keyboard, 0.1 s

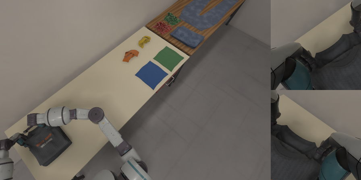R -759 1254 243, 22 95 -21, -71 30 64, 66, tips 22 14 154, 30 101 154, 6 101 155. L -889 1255 99, 22 95 -21, 69 -31 -66, 66, tips 22 -14 153, 30 -101 155, 6 -101 154. Base. Camera 2178, 2 90 43, 100 -2 0

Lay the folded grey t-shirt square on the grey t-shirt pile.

R> d2 s2 k1 L> d1 s1 x1
